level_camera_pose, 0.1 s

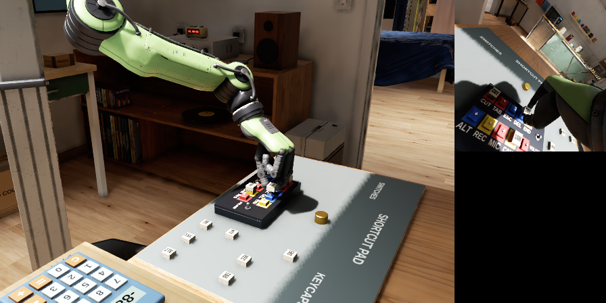R 94 376 757, -7 99 -12, 83 -1 -56, 5, tips 14 33 124, 15 62 125, 7 44 67, -10 41 60. Base. Camera 445, 0 37 93, 100 0 0
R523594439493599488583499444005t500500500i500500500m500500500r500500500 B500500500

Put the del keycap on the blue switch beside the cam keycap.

R523595439494599487583498444000t500504499i500496499
